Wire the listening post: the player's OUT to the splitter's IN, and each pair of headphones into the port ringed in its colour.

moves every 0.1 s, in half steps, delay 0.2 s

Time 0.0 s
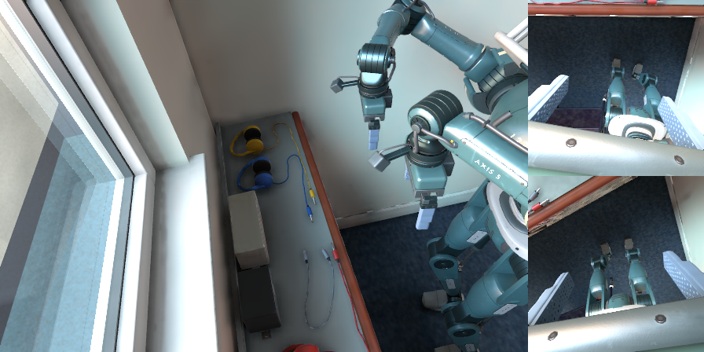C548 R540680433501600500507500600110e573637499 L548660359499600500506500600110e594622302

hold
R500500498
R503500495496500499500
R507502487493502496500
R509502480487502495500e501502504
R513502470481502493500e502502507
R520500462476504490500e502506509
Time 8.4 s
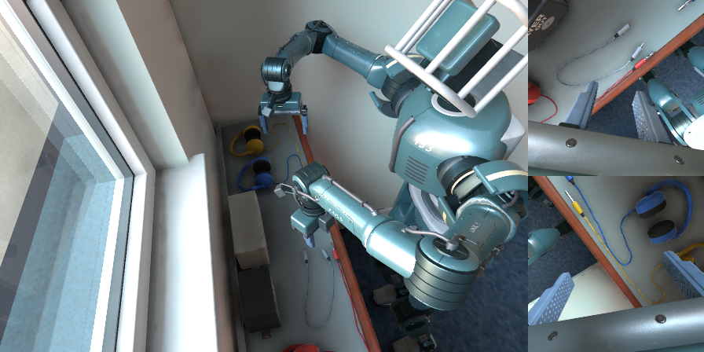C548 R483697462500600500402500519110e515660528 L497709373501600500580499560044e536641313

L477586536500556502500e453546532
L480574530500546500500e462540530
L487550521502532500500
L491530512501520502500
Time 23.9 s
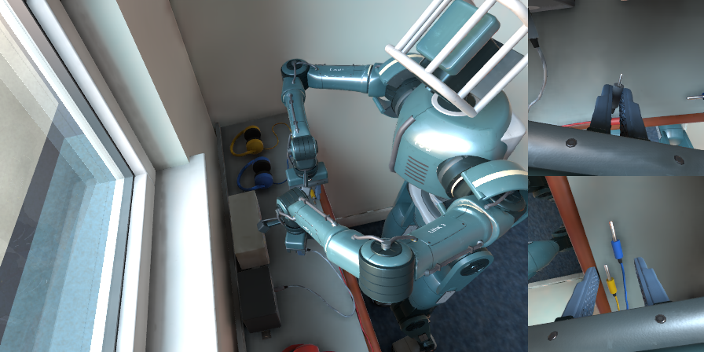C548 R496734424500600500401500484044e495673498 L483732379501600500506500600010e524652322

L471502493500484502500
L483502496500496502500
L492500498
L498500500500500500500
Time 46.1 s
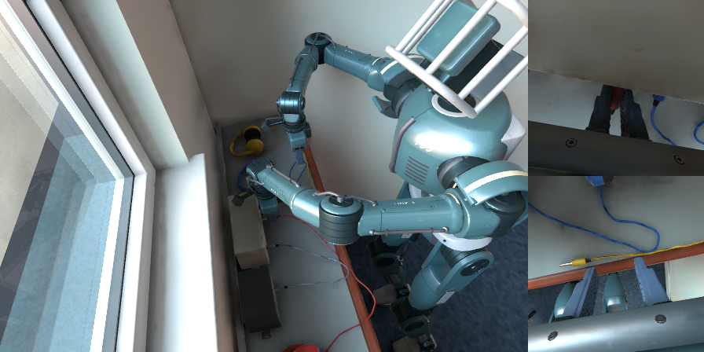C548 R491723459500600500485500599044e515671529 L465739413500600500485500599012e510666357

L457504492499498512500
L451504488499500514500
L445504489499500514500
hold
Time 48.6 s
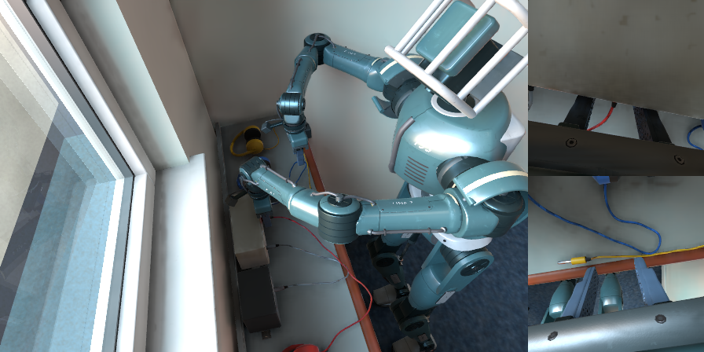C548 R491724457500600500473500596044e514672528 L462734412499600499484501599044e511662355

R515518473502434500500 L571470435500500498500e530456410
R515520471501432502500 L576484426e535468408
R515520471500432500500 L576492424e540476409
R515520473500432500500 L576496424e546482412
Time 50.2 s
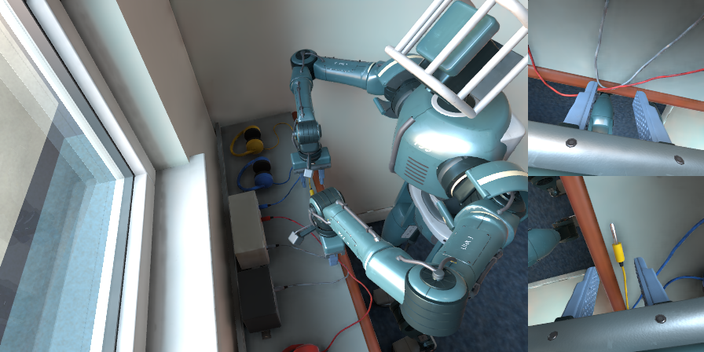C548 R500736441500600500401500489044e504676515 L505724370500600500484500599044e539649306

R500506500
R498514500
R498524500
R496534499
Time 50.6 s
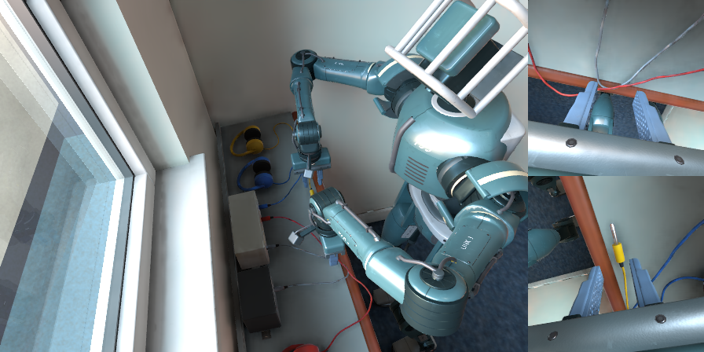C548 R500737441500600500401500489025e504677515 L505724370500600500484500599044e539649306

R496542499
R498542500
R498536500
R498526500
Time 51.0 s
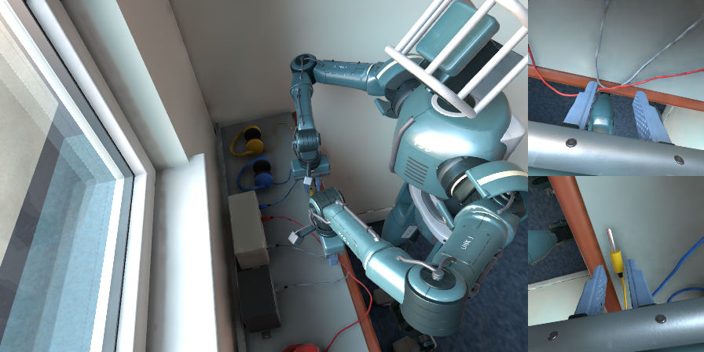C548 R499746440501600500401501489025e503681515 L505724370500600500484500599044e539649306

R500518500e499498498
R500510500e499496498
hold
hold
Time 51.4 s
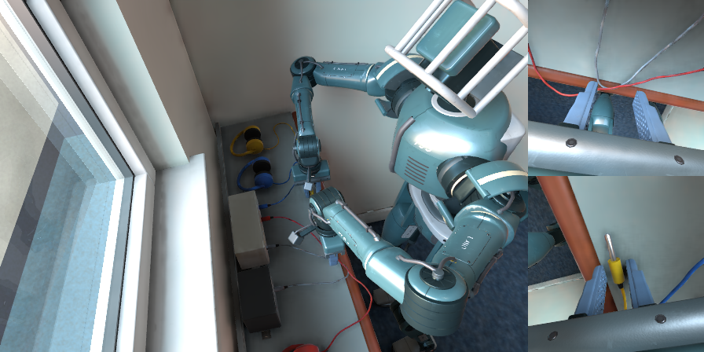C548 R499749440500600500401500489025e503682514 L505724370500600500484500599044e539649306

hold
R500506500500500502475
hold
hold
hold
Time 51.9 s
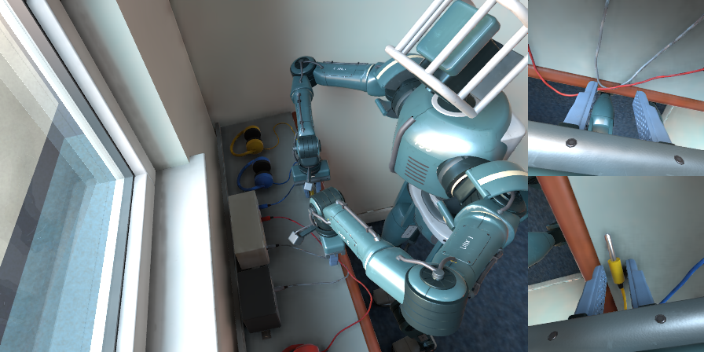C548 R500749440501600500401501489019e503682514 L505724370500600500484500599044e539649306

hold
hold
R492500500
R490490498500502502500
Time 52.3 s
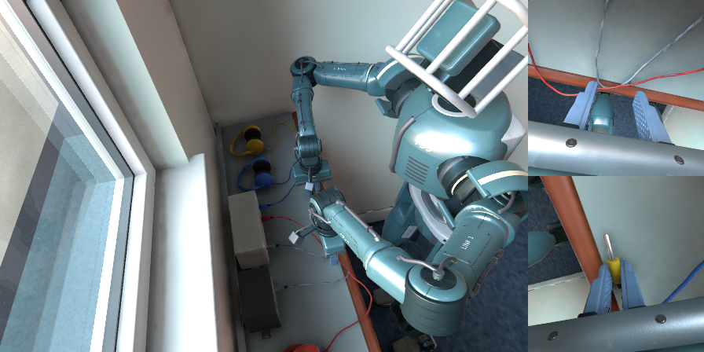C548 R500749440501600500401501489012e503682514 L505724370500600500484500599044e539649306

R490472491500512500500
R487454487500530500500
R482448481500550500500
R477450476498564500500
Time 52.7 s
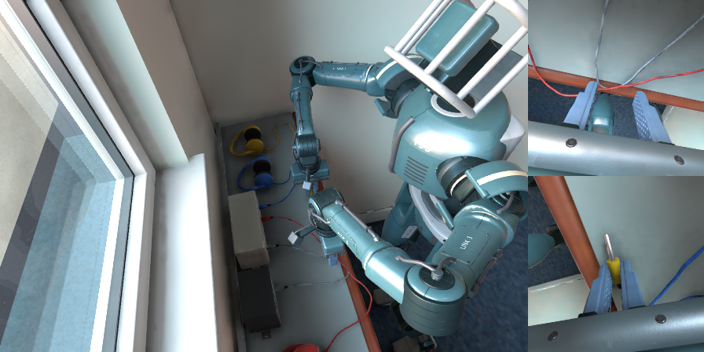C548 R497744439500600500400500500012e502680513 L505724370500600500484500599044e539649306

R472456471498570500500
R467464465500572500500
R460474460500572500500e479482458
R457484457498572500500
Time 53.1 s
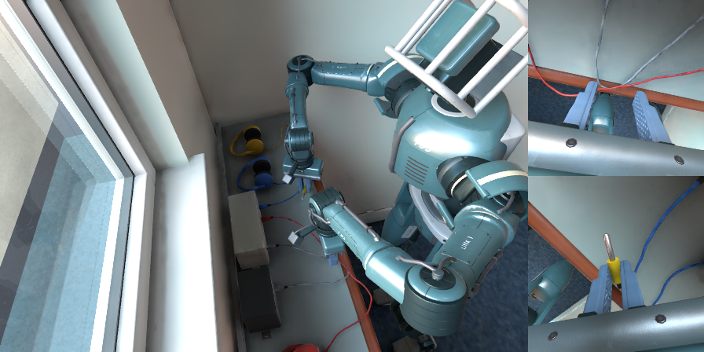C548 R492735434500600500410500544012e499677507 L505724370500600500484500599044e539649306

R457492457498574500500
R457496455498574500500
R459500457500568500500
R460502462500558502500
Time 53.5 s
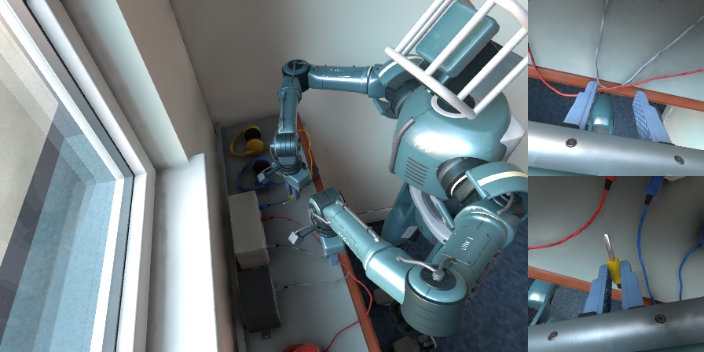C548 R483732424500600500447500585012e495676496 L505724370500600500484500599044e539649306

R467502467500542502500
R476502474500522500500
R485502484500508500500
hold
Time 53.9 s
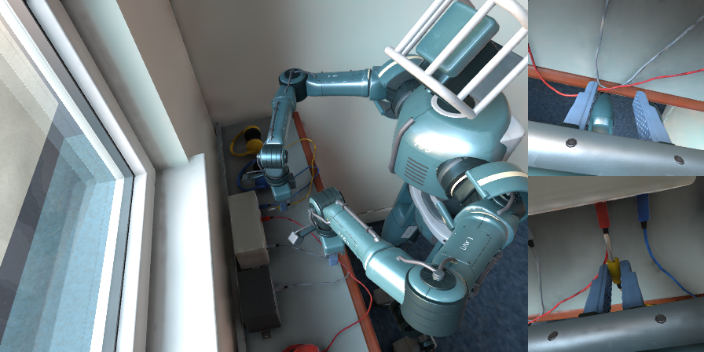C548 R475732416500600500483500599012e493676488 L505724370500600500484500599044e539649306

R498500500
hold
hold
hold
R501504494
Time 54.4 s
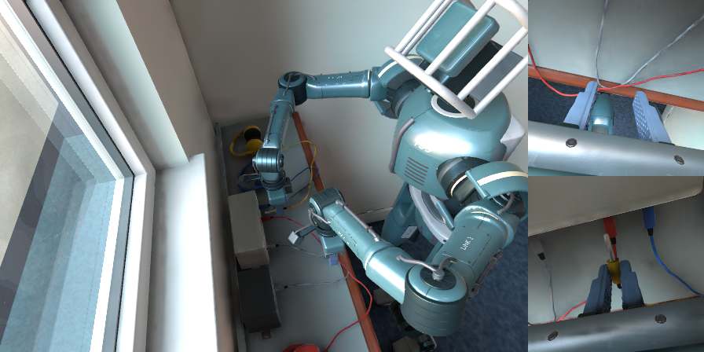C548 R473733415500600500485500599012e493676487 L505724370500600500484500599044e539649306

R503510488
R508518477
R510526467e497508470
R509532461e498512467
R507530461e498512465
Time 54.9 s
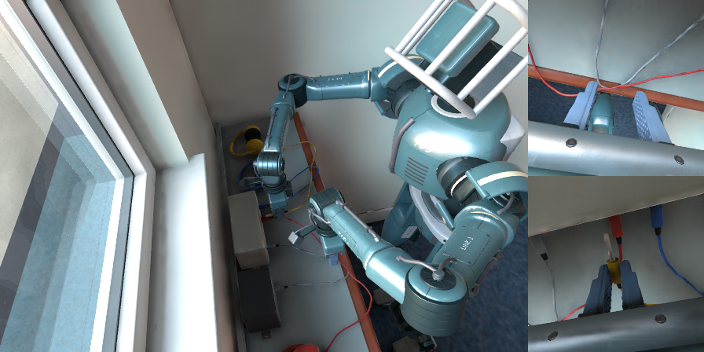C548 R475736410500600501485499599012e492678482 L505724370500600500484500599044e539649306

R497522470498502500500
R483510484
R481502493
R484500496
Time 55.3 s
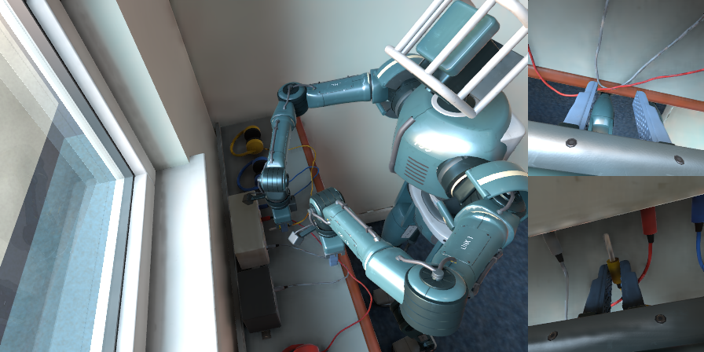C548 R474741404500600500485500599012e492680476 L505724370500600500484500599044e539649306

R486500497
R486500497
R490500500
hold
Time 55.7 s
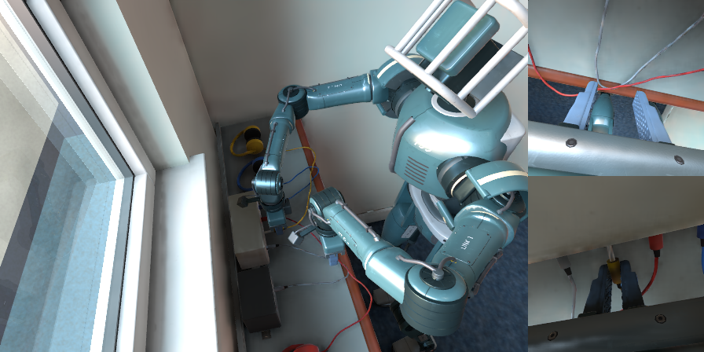C548 R471741403500600500485500599012e492680475 L505724370500600500484500599044e539649306

hold
R500500500
R498500500
R490500498
R482500498
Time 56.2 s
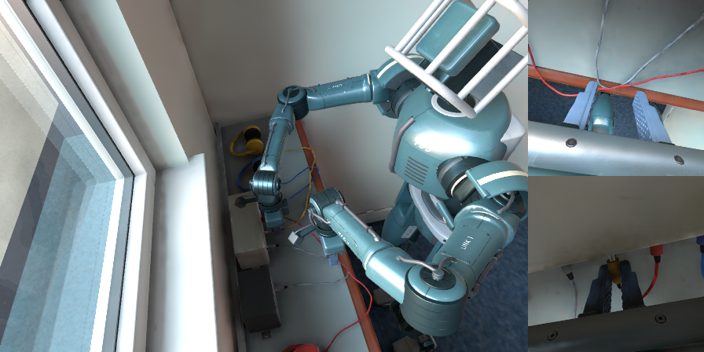C548 R470741403500600500485500599012e492680474 L505724370500600500484500599044e539649306

R476500496
R468500494500500502500
R463500493499500506500
R458500494497500512500
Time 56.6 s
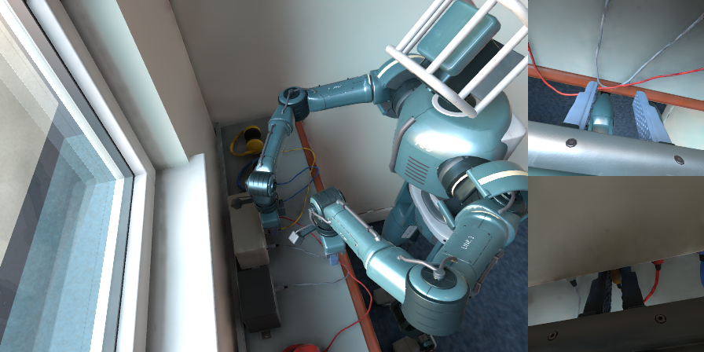C548 R466741402502600500485500599012e492681472 L505724370500600500484500599044e539649306

R452502493497500514500
R454500493497500514500
R458500494
R465500494
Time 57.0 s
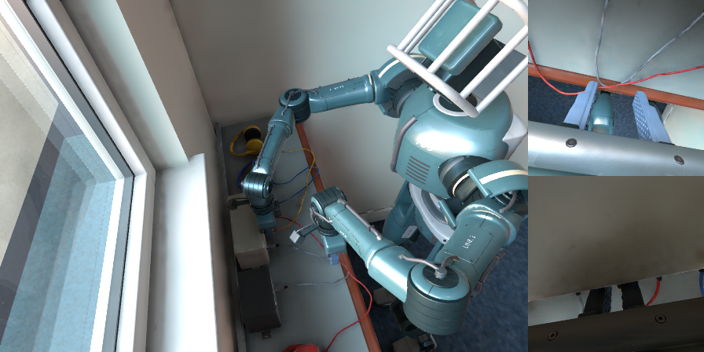C548 R464741402500600500484499599012e492681470 L506723370499600500484500599044e539649306

R476500496498502510500
R488500497497502503500
R496500499498502501500
R502500500500500500500
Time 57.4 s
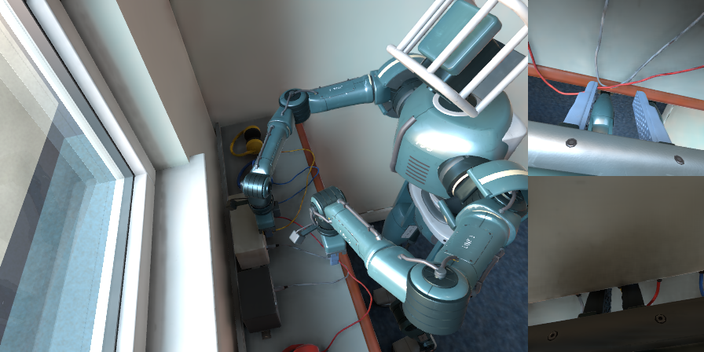C548 R464741402500600500485500599012e492681471 L505724370500600500484500599044e539649306

R504500501500500500500
hold
hold
R502500500
hold
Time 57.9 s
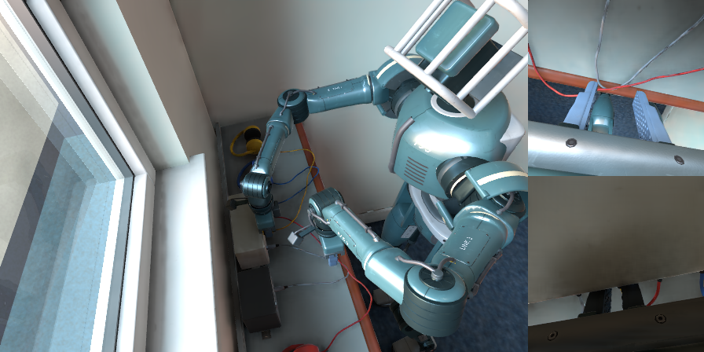C548 R464741402500600500485500599012e492681471 L505724370500600500484500599044e539649306

hold
hold
R502500500500500500532
hold
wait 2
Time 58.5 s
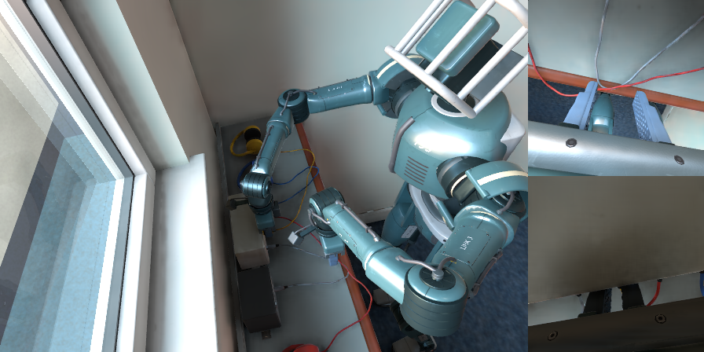C548 R464741402500600500485500599021e492681471 L505724370500600500484500599044e539649306

hold
hold
R500498500
R502492500
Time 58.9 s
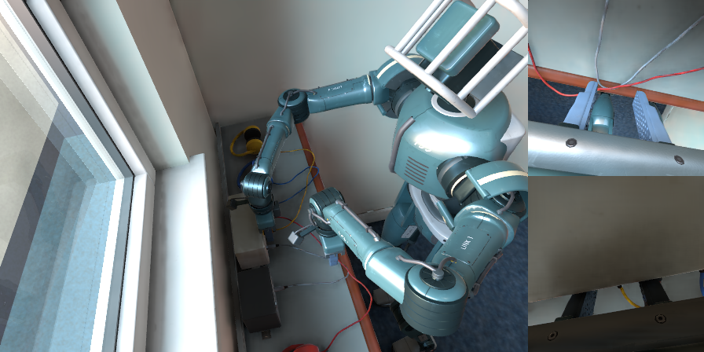C548 R464741402500600500485500599044e492681471 L505724370500600500484500599044e539649306

R506484501
R512468503
R516452504
R528440505
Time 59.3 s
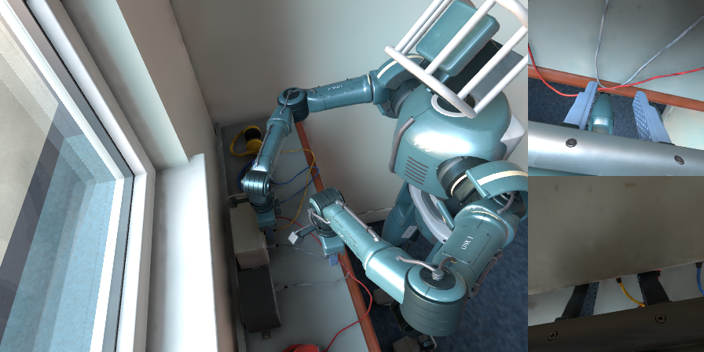C548 R465737402500600500485500599044e492679472 L505724370500600500484500599044e539649306

R542434506
R550444508
R548458507
R537474507e501482513
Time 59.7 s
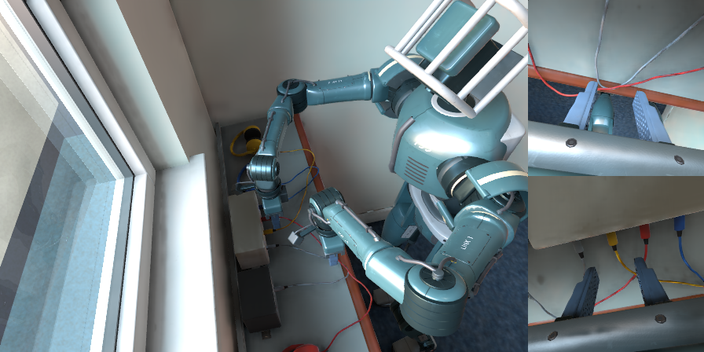C548 R475723404499600500485500599044e491673476 L505724370500600500484500599044e539649306

R524484504
R512494503
R504498501
hold
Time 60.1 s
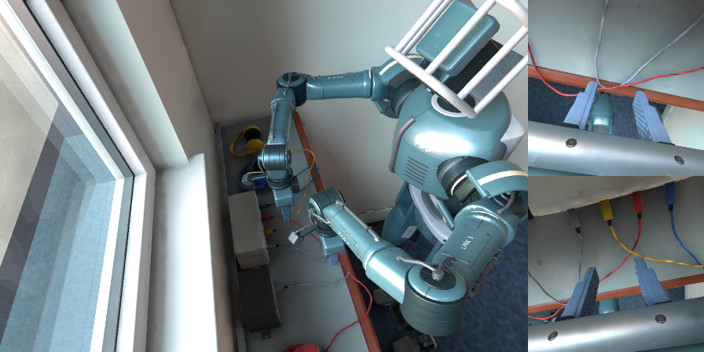C548 R479720405500600500485500599044e492671478 L505724370500600500484500599044e539649306

hold
hold
hold
R499500498
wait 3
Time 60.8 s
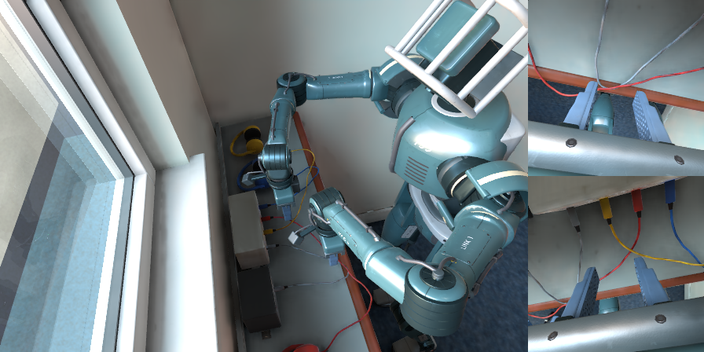C548 R479720404500600500485500599044e492671478 L505724370500600500484500599044e539649306

hold
hold
hold
hold
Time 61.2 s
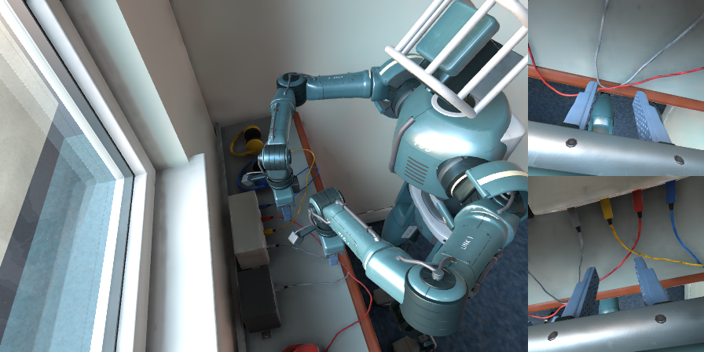C548 R479720404500600500485500599044e492671478 L505724370500600500484500599044e539649306

hold
hold
hold
hold
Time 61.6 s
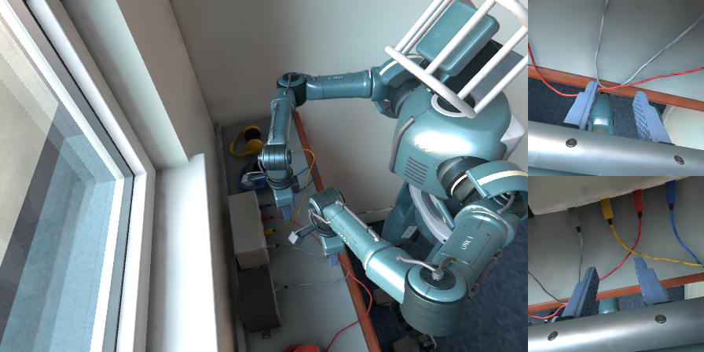C548 R479720404500600500485500599044e492671478 L505724370500600500484500599044e539649306

done
